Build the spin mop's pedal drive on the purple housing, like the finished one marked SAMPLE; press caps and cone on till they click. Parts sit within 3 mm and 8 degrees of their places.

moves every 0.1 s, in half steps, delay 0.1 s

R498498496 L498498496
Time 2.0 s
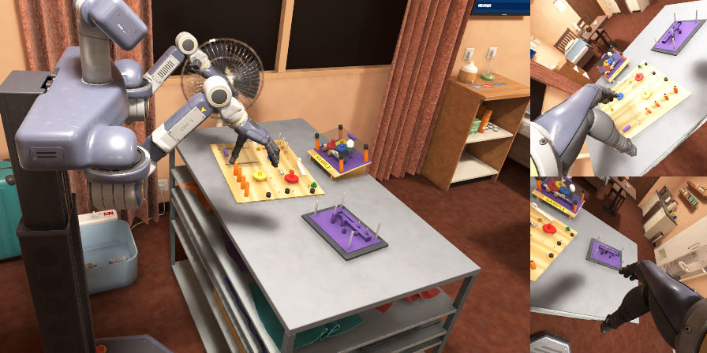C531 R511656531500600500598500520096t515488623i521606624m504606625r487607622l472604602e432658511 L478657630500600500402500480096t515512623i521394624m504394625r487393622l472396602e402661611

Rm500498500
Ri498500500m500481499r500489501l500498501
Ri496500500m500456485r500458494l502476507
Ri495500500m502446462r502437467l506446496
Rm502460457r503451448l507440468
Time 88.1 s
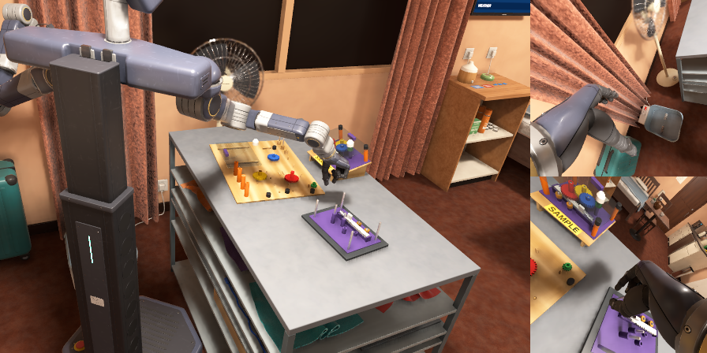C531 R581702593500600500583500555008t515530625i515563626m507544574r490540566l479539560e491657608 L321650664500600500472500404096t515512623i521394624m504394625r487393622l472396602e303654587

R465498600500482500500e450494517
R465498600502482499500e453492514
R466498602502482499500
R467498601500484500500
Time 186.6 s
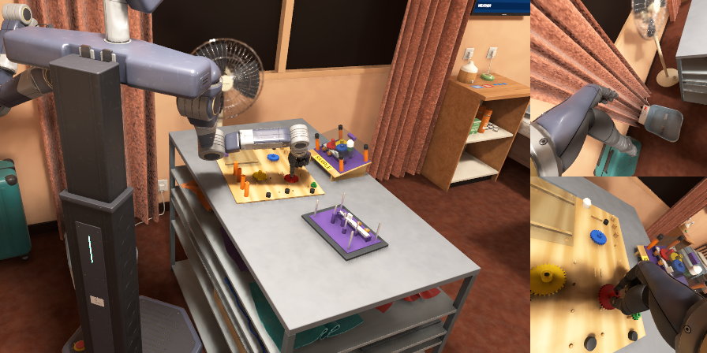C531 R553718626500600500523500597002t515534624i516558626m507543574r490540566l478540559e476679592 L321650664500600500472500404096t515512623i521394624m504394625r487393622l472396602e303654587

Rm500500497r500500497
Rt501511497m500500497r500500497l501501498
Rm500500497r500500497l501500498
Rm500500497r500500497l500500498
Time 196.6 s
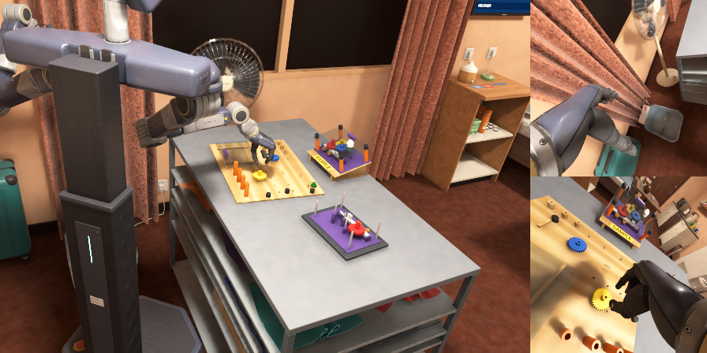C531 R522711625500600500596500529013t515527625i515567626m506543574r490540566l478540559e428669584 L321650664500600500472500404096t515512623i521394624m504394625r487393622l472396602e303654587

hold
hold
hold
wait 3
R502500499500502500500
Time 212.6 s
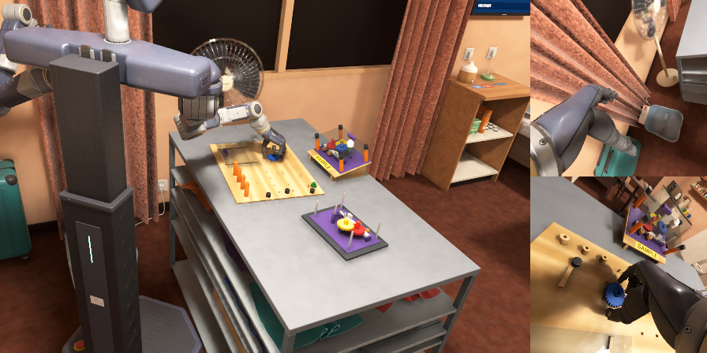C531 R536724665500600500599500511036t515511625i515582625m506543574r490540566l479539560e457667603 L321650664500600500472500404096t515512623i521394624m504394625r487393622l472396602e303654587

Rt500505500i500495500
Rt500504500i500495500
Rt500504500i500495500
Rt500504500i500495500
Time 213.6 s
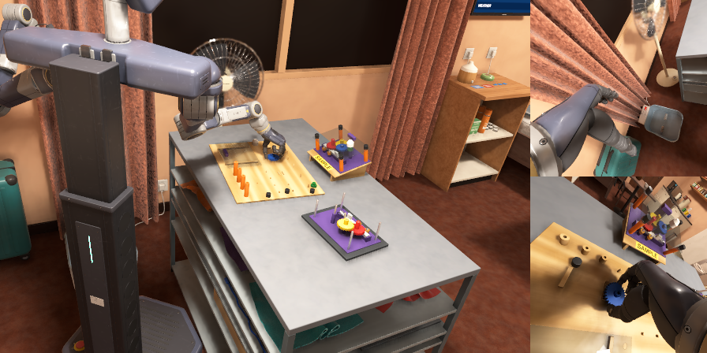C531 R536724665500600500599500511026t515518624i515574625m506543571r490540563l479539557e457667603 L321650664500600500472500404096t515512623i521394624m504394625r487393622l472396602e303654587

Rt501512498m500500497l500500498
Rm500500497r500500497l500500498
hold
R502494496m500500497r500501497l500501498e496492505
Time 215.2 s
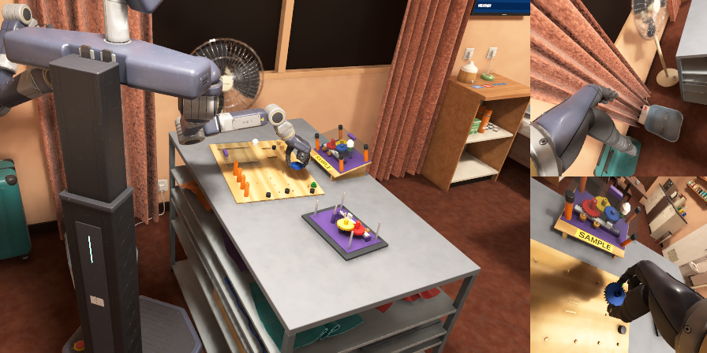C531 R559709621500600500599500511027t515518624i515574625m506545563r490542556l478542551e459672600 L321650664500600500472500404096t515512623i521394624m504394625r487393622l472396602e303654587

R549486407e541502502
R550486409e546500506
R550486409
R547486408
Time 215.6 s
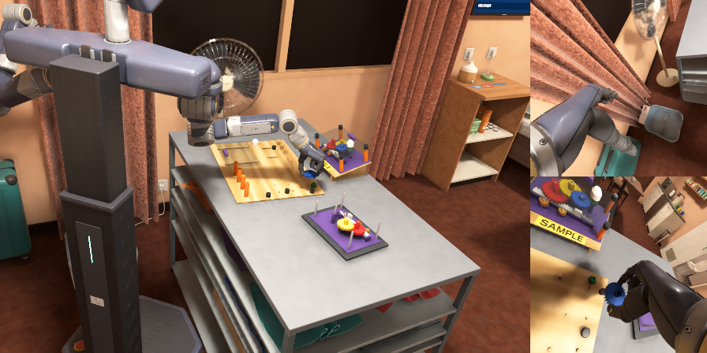C531 R570706602500600500599500511027t515518624i515574625m506545563r490542556l478542551e469672600 L321650664500600500472500404096t515512623i521394624m504394625r487393622l472396602e303654587

R549484407
R549486407
R547486408
R547486408e575486490
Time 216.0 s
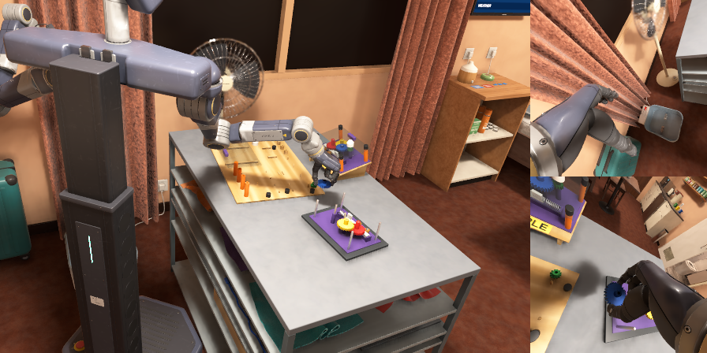C531 R580703582500600500599500511027t515518624i515574625m506545563r490542556l478542551e484672598 L321650664500600500472500404096t515512623i521394624m504394625r487393622l472396602e303654587

R547484408
R548486410
R545496412
R539508422
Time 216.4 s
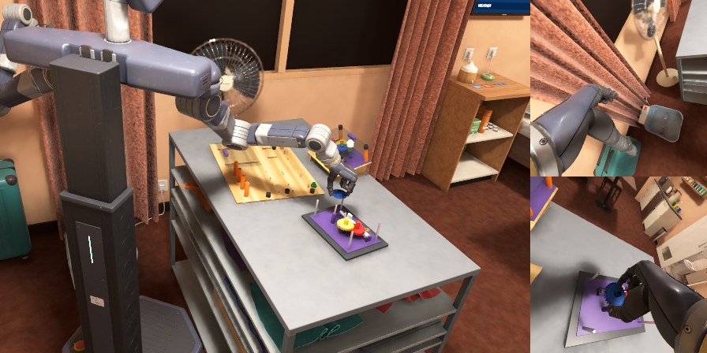C531 R590700563500600500599500511027t515518624i515574625m506545563r490542556l478542551e501669594 L321650664500600500472500404096t515512623i521394624m504394625r487393622l472396602e303654587

R525524449
R511534477
R501524494
R499508498
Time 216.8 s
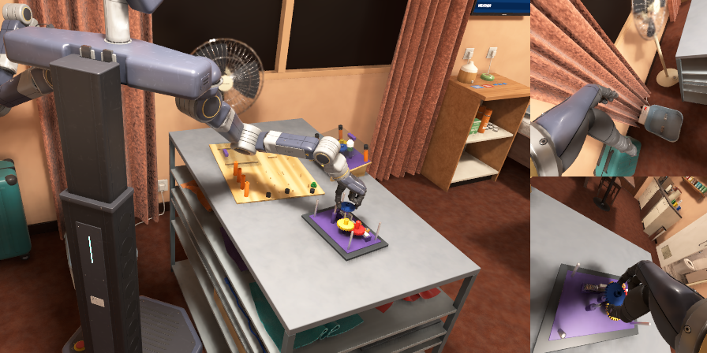C531 R594706556500600500599500511027t515518624i515574625m506545563r490542556l478542551e505671589 L321650663500600500472500404096t515512623i521394624m504394625r487393622l472396602e303654587

hold
hold
hold
hold
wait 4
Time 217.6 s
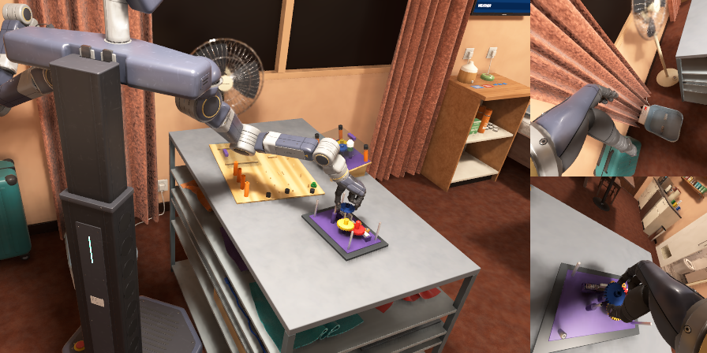C531 R593706556500600500599500511027t515518624i515574625m506545563r490542556l478542551e505671589 L321650664500600500472500404096t515512623i521394624m504394625r487393622l472396602e303654587

R499500498
hold
hold
R499500498
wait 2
R500502500
R500506500
R499510498e498498504
R499512498
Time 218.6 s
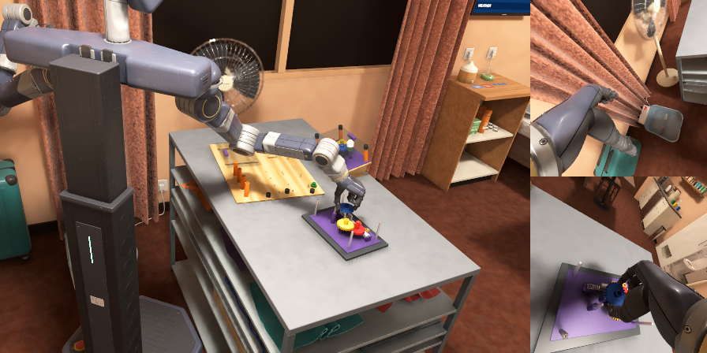C531 R593708556500600500599500511027t515518624i515574625m506545563r490542556l478542551e504671590 L321650664500600500472500404096t515512623i521394624m504394625r487393622l472396602e303654587

R499512498
R499510498
R499506498
hold
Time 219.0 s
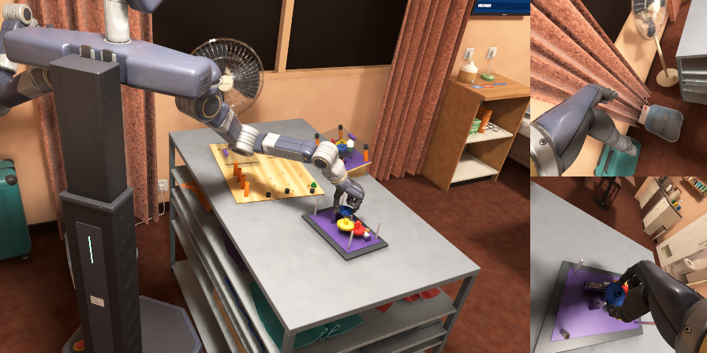C531 R593709556500600500599500511027t515518624i515574625m506545563r490542556l478542551e504671590 L321650664500600500472500404096t515512623i521394624m504394625r487393622l472396602e303654587

hold
hold
R500514497
R502526499
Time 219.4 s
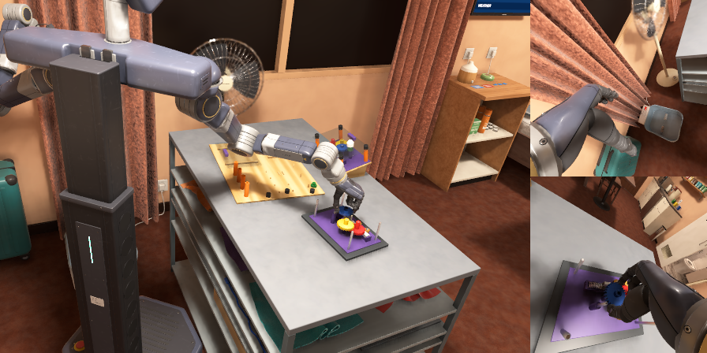C531 R593712556500600500599500511027t515518624i515574625m506545563r490542556l478542551e503672589 L321650664500600500472500404096t515512623i521394624m504394625r487393622l472396602e303654587

R500520500
R500506500
hold
hold
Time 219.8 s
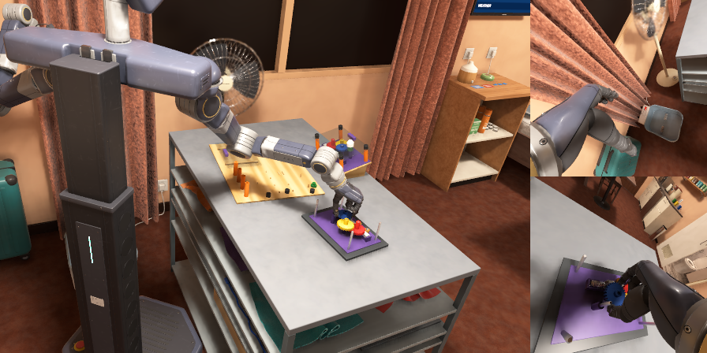C531 R593714556500600500599500511027t515518624i515574625m506545563r490542556l478542551e502673589 L321650664500600500472500404096t515512623i521394624m504394625r487393622l472396602e303654587

Rt501506499i501494499
Rt501500500i500499500
Rt500499500i500502500
Rt500498500i500503500
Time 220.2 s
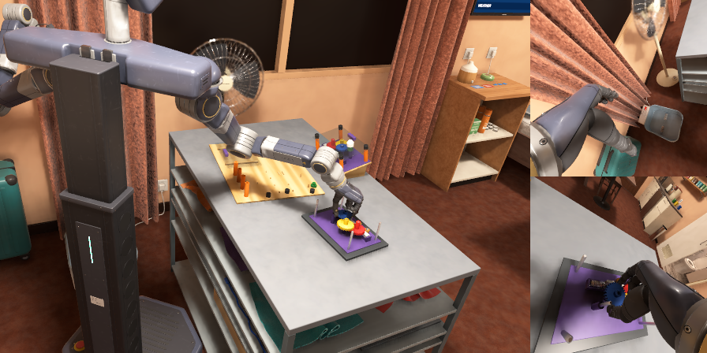C531 R593714556500600500599500511029t515517624i515576625m506545563r490542556l478542551e502673589 L321650664500600500472500404096t515512623i521394624m504394625r487393622l472396602e303654587

Rt500497500i500504500
Rt500496500
Rt500497500i500503500m500499504r500499502l500499501
Rm500499506r500498506l501497503
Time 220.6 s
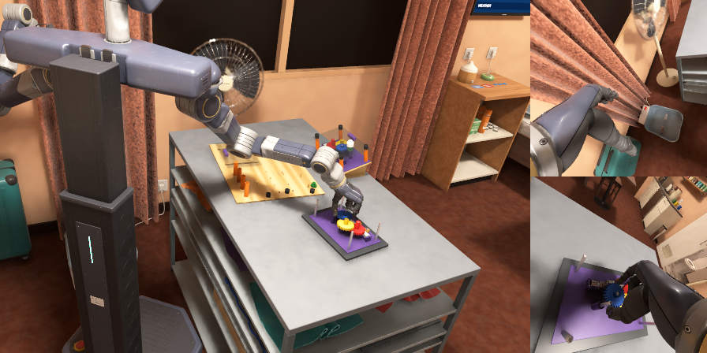C531 R593713557500600500599500511034t515513624i515580625m506545564r490542556l478542551e502673589 L321650664500600500472500404096t515512623i521394624m504394625r487393622l472396602e303654587

Rm500500506l501498506
Rm500500506l501499504
Rm500499505r500500502
Rm500499504r500500502l500500502
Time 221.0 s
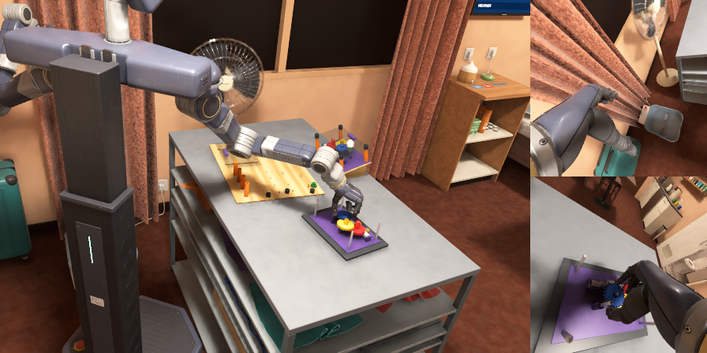C531 R593713557500600500599500511035t515512624i515581625m506544573r490540563l478540556e502673589 L321650664500600500472500404096t515512623i521394624m504394625r487393622l472396602e303654587

hold
R499484498t500509500i500492500r500500503l500499503
R499454498t500512500i500488500
R496440518500504500500t500512500i500488500
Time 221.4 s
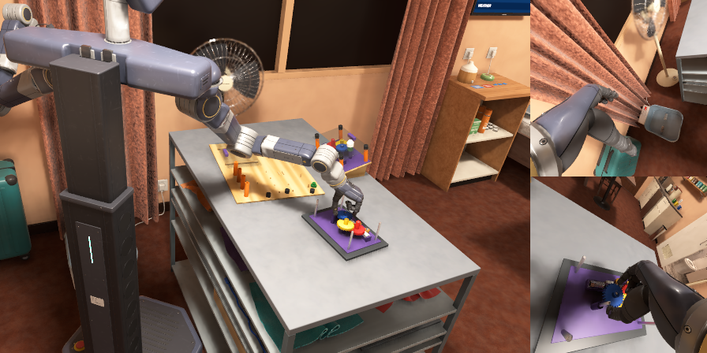C531 R593707557500600500599500511021t515521624i515572625m506543574r490540566l478539559e503672589 L321650664500600500472500404096t515512623i521394624m504394625r487393622l472396602e303654587

R485448551500510500500t500501500i500498500
R476470579500512500500t501505499i501494499m500500499r500500499l501501499e453486544
R472490590500514500500t500503500i500497500m500500501r501500500l501500500
R471502596501516502500m500500501
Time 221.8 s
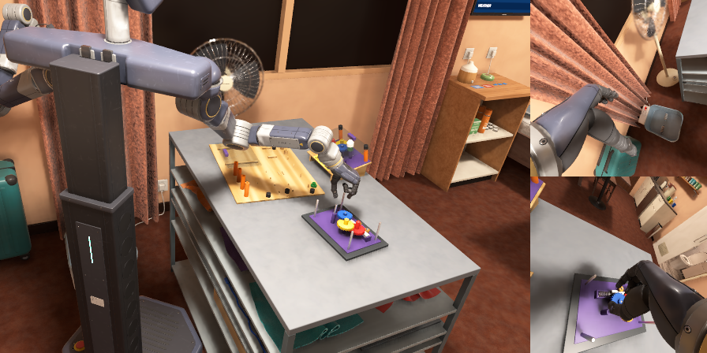C531 R589702572500600500600500503014t515526624i516567625m506543574r490540565l479539559e494669598 L321650664500600500472500404096t515512623i521394624m504394625r487393622l472396602e303654587

R473508595500516500500t500501500i500499500m500500501r500500501
R473512595500516500500t500506498i500493498m500500498r499500499l500501499
R473516595500516500500t500501500i499500500m500501500r499500500l500501500e447490522
R474516596500516500500t500499501
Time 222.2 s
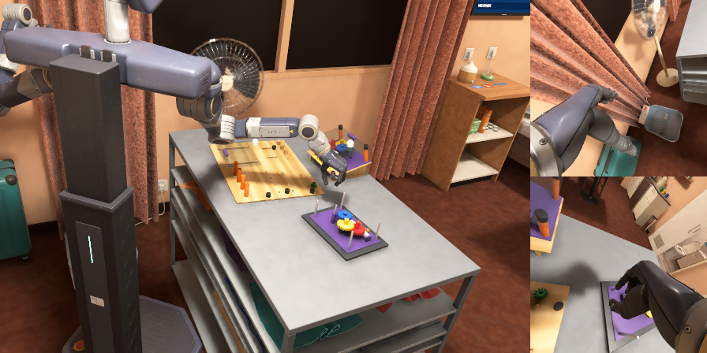C531 R583704593500600500600500490008t515530623i515563624m506543573r490540565l479539559e481668603 L321650664500600500472500404096t515512623i521394624m504394625r487393622l472396602e303654587

R474516596501514502500i500503501m500500501r500500501l500500501
R473518592501514502500
R474522586500514500500
R481528566500512500500
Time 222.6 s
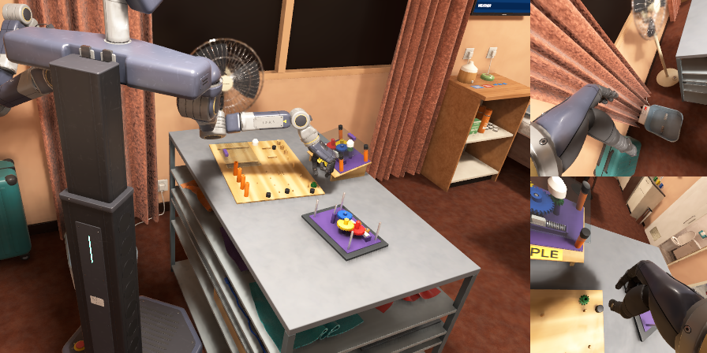C531 R577709614500600500598500480012t515527625i515566625m506543574r490540566l478539560e474667605 L321650664500600500472500404096t515512623i521394624m504394625r487393622l472396602e303654587

R490536537
R498532514502504499500
hold
hold
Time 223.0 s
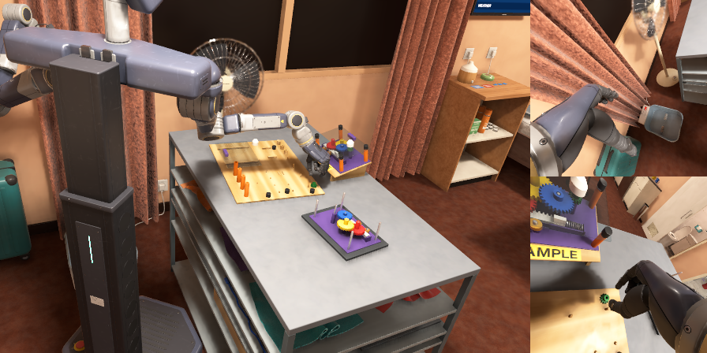C531 R575714619501600500597499476012t515527625i515566625m506543574r490540566l478539560e474668604 L321650664500600500472500404096t515512623i521394624m504394625r487393622l472396602e303654587

hold
R499500498
hold
hold
hold
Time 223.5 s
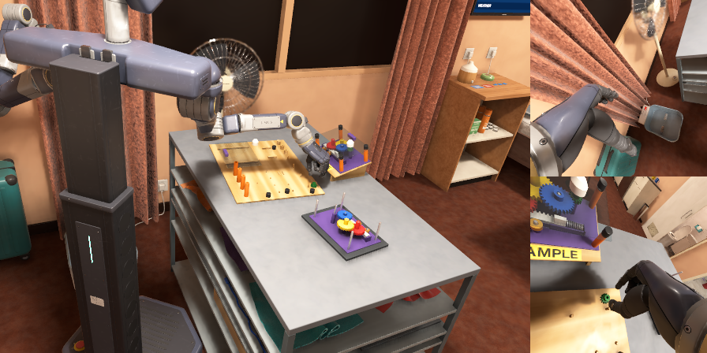C531 R575714619501600500597500476012t515527625i515566625m506543574r490540566l478539560e473668604 L321650664500600500472500404096t515512623i521394624m504394625r487393622l472396602e303654587

R499524498e502500499
R497544500
R497546500
R500534497
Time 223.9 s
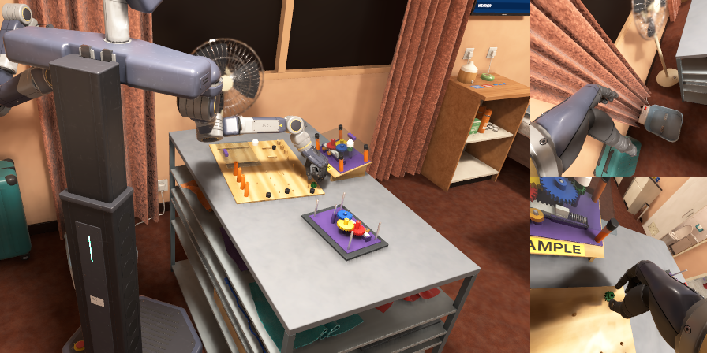C531 R575722619500600500597500476012t515527625i515566625m506543574r490540566l478539560e473670602 L321650664500600500472500404096t515512623i521394624m504394625r487393622l472396602e303654587

R500518497501500502500
hold
hold
hold
Rt500507500i500495500
